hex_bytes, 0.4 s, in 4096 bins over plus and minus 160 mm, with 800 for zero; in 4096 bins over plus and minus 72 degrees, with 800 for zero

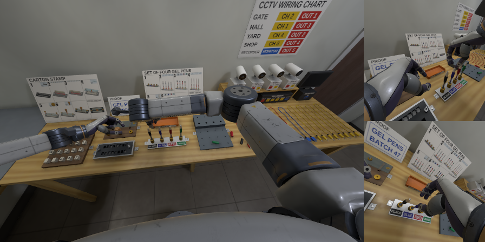R -148 475 398, 0 100 1, 7 -1 100, 18, tips 15 30 124, 23 64 126, 6 63 125, -10 40 66, -21 39 59. L -305 480 372, 72 68 12, -13 30 -94, 10, tips 15 -29 124, 15 -64 125, 7 -44 74, -10 -40 66, -21 -39 60. Base. Head -7 49. Camera 655, 0 75 66, 100 0 0

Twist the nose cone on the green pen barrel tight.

7288258008037FA630CED800800800800800800800800800800800800800800800800800800800800800E4C800800800800800800800800800800800800800800800800800800800800
